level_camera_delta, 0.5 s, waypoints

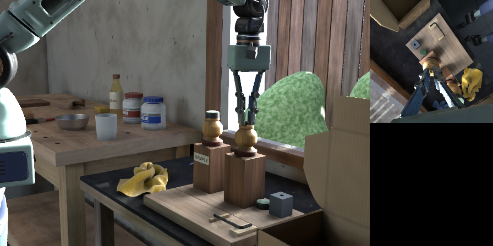R 159 202 1134, 0 100 0, -98 0 -20, 12. Base. Camera 1260, 0 19 98, 100 -1 0

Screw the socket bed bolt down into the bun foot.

R499500500500545501497 B500500500
